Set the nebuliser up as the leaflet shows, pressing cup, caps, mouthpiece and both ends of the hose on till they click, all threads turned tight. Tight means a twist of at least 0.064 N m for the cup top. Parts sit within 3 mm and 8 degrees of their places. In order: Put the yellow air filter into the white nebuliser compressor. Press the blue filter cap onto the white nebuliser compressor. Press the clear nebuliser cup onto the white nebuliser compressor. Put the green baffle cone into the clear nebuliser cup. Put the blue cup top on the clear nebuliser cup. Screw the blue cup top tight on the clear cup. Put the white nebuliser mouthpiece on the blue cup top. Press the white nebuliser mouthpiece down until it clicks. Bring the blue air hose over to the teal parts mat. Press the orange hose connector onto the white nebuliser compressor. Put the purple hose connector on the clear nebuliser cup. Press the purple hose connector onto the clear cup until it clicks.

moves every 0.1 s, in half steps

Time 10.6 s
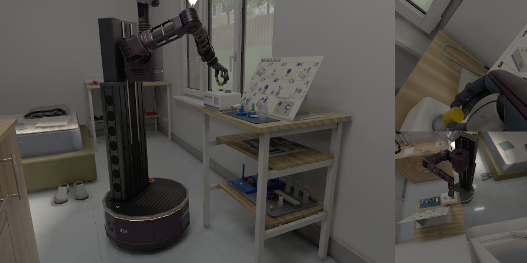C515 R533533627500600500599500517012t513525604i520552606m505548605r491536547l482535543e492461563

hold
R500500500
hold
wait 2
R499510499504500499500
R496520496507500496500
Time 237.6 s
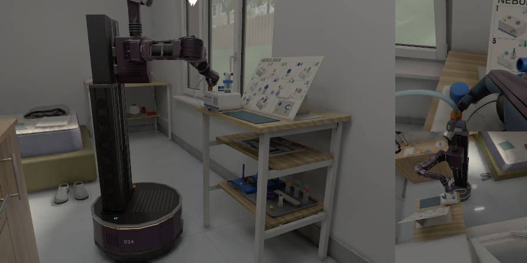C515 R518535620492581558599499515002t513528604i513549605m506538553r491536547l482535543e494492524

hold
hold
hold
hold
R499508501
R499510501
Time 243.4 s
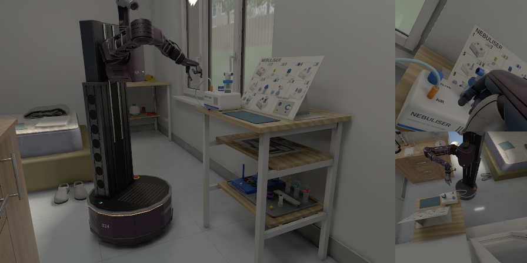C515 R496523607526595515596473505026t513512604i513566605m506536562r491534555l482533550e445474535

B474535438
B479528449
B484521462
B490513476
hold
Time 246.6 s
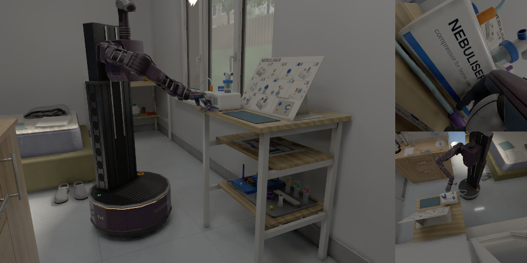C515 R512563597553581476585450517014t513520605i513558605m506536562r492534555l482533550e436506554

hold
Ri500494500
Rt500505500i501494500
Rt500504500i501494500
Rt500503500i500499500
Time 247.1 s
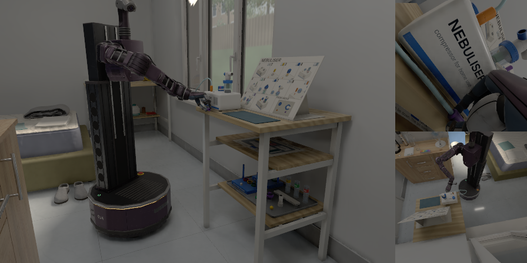C515 R512563597553581476585450517004t513527605i513551606m506536562r492534555l482533550e436506554

Rt500508497i501490496r500500499l500500499
Rt502517493i503482492m500500498r500500498l500500498
Rt503523490i505476489m500500497l501500498
Ri504478490r500500497l501500498
Rm500500497l501501498
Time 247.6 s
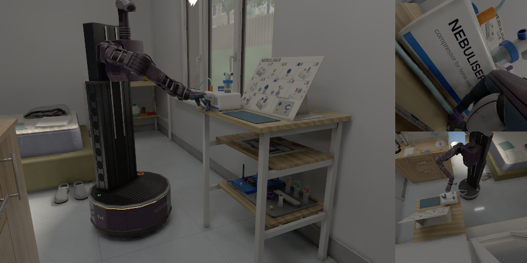C515 R512563597553581476585450517002t513528604i513549605m506536560r492534553l482533548e436506554

Rm500500497r500500498
Rr500500498l500500498
Rm500500497r500500498l500500498
hold
Rm500500497r500500498l500500498
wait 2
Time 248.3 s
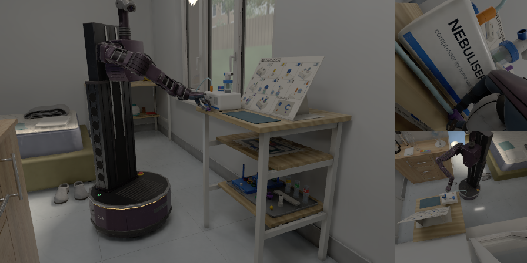C515 R512563597553581476585450517002t513528604i514550605m506536554r492534549l482533544e436506554

R489482500m500501499r500501499l500501499e497478491
R479462498501500501500e492468486
R479450495508502506500e484458477
R485448493518502510500e478454474
R493452493529504516500r500501499l500501499
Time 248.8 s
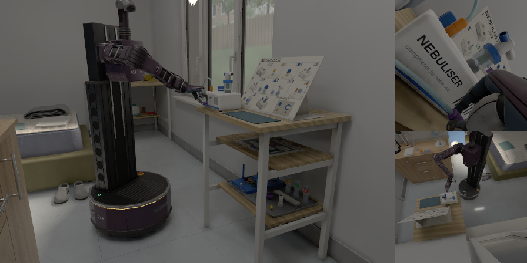C515 R508553595548586482587453512003t513528604i514550605m506537553r492534548l482534543e433498550

R500456492539506518500
R505458490545508518500
R505460490546510517500
R506458492549512514500
R505460490549514511500e472478482
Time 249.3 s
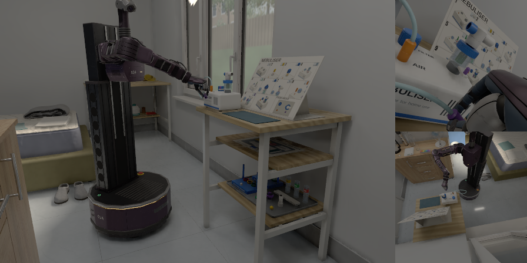C515 R509543594535592515593467488003t513528604i514550605m506537553r492535547l482535542e427490545

R503460489551514507500e474486484
R503462489552516506500
R505462490552516503500
R506464492552518500500
R516462493554520496500t504523490r499501500
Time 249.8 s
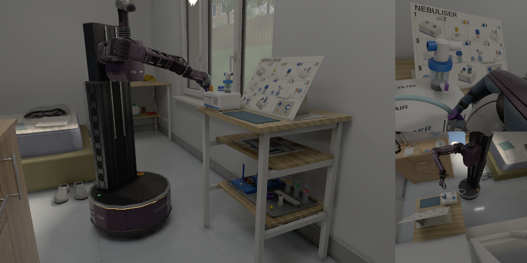C515 R510533592537578550591481462003t513528604i514550605m506537553r492535547l482535542e420490541

R528460495552522494500
R544460500551524490500
R556456504551526487500e518548513
R562458505549526484500e525554520
R561462506546524484500e526558525
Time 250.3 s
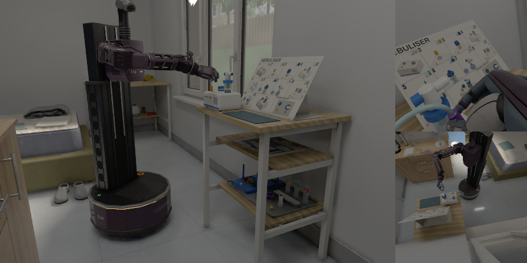C515 R524522592555547569579496439002t513528604i514550605m506537553r491536547l482535542e422500543

R544486505533518488500e521560525
R524510505520512492500e509552519
R508514503
hold
hold
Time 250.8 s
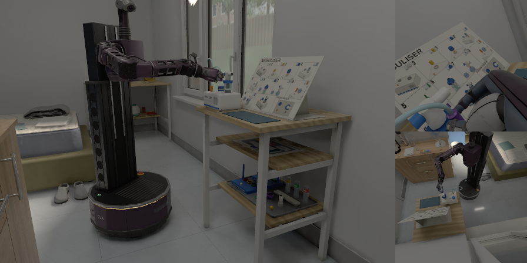C515 R529522593562535570575501433002t513529604i514550605m506537553r491536547l482535542e425510546

R500500503
hold
hold
hold
hold
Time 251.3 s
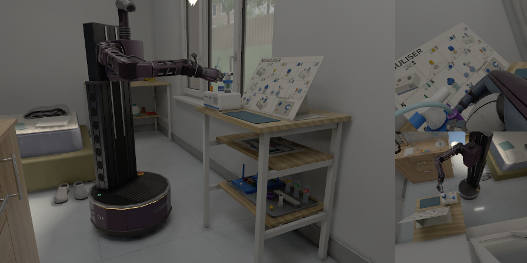C515 R529522593562535570575500433002t513529604i514550605m506537553r491536547l482535542e425510547

hold
hold
hold
hold
hold
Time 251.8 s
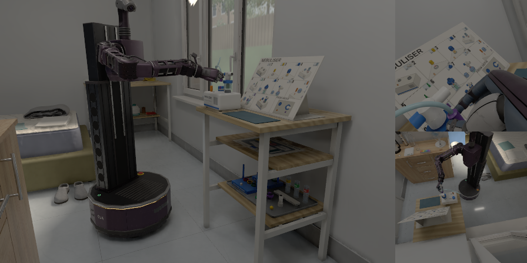C515 R529522593562535570575500433002t513529604i514550605m506537553r491536547l482535542e425510547

hold
hold
hold
hold
R498500504
R497508508501500499500t505525489i504475488
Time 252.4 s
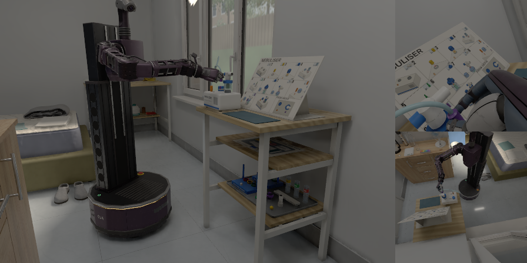C515 R529523593562535570575500433002t514529604i514550605m506537553r491536547l482535542e425510547

R497516514t505526488i504474487
R497520517503500500500
R495522515503500500500
R497520511
R498518507
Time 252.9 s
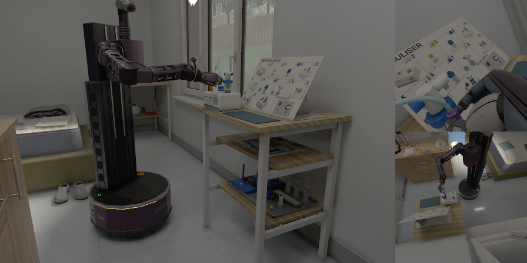C515 R528528596562534571575501433002t516528604i514549605m506537553r491536547l482535542e424516548

R500514503
R500514503
R499514501
R500518503t500526488
R500518503
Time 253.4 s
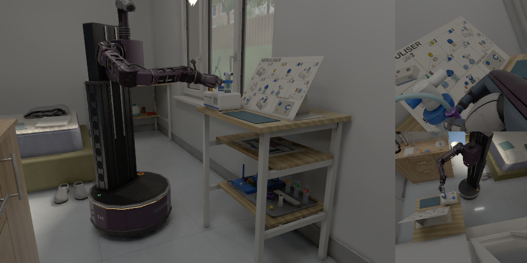C515 R528529596563533571575501433002t518529604i514549605m506537553r491536547l482535542e424518549

hold
hold
hold
R501502501
R501488499t498526488
R505480490e502474490
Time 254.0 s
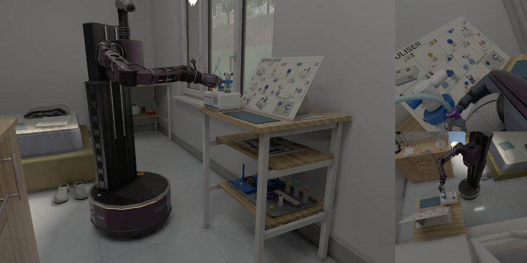C515 R528529596563533571575501433002t516529604i514549605m506537553r491536547l482535542e424517549

R508476482e499468487
R506480475e502472490
R506488475e497480491
R505494485e499488496
R503496494e497494497
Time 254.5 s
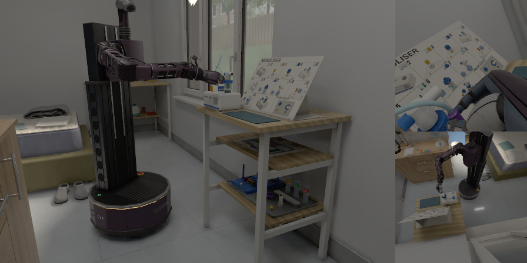C515 R530525590562534571575501433002t513529604i514550605m506537553r491536547l482535542e424512547

hold
hold
hold
hold
hold
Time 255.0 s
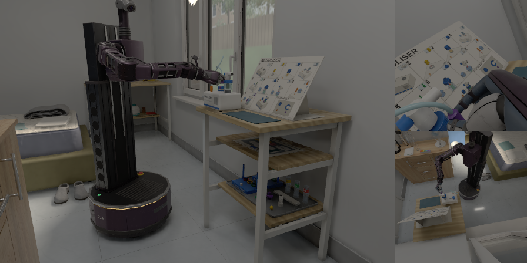C515 R530525590562534571575501433002t513529604i514550605m506537553r491536547l482535542e424511547

R498502510
R498504516501500501500
R498504518
R497504517503500500500
R494504517503500500500
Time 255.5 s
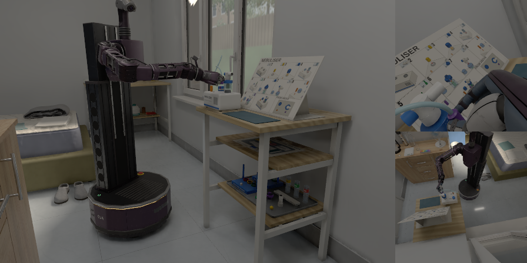C515 R529526593562533571575503433002t513529604i514550605m506537553r491536547l482535542e425513547

R494502517503500500500
R494504517503500503500
R495506515
R497508511t505525488i505473486
R498510507
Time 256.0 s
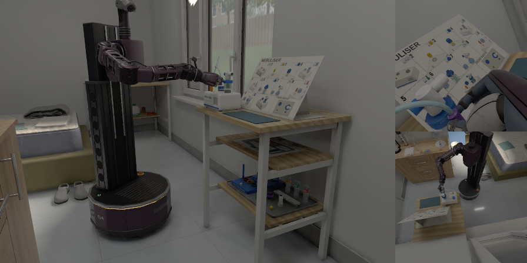C515 R528527596562533572574505433002t513529604i514550605m506537553r491536547l482535542e425515548

R500514503
R500516503
R500516503
R500520503t501525488
hold
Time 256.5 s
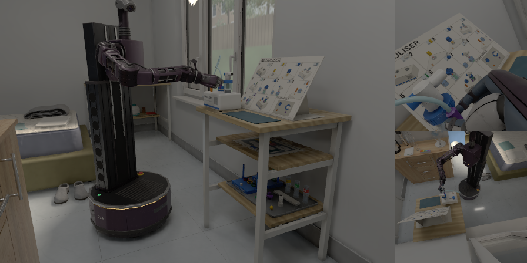C515 R528529596562532572575504434002t516529604i513550605m506537553r491536547l482535542e425518549

R499516501
hold
hold
Rt499525489
hold
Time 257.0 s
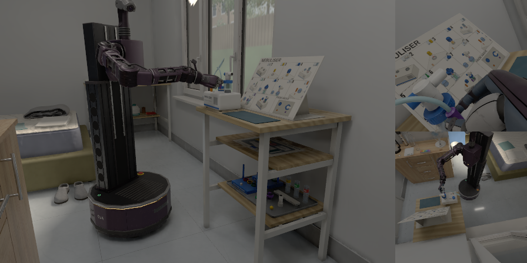C515 R528530596562532572575504434002t516529604i514550605m506537553r491536547l482535542e425518549

R500510500
R500496500e502488496
R502486496e500480492
R505478487e502474490
R508476479e497472489
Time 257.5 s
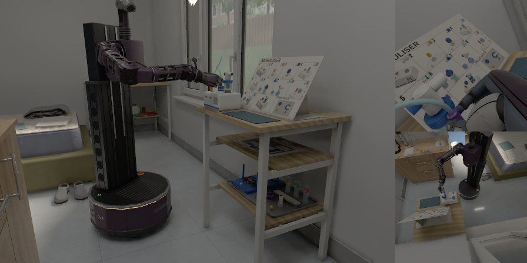C515 R529527595562533572574505433002t513529604i513550605m506537553r491536547l482535542e425515548

R508484473e499472490
R506492478
R503496489
hold
hold
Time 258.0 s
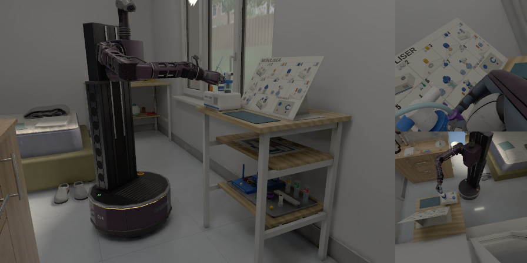C515 R530525590562533572575505434002t512528604i513550605m506537553r491536547l482535542e425511547

hold
hold
hold
R498502507501500499500
R495504513
R492504518501500499500
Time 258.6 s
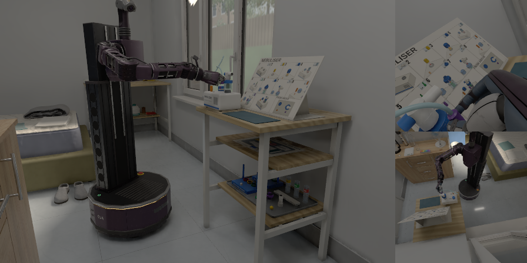C515 R530526591562532572575505433002t512528604i513550605m506537553r491536547l482535542e425512547

R491504520501500499500
R492504521503500497500
R494506520
R495510513
R498512507
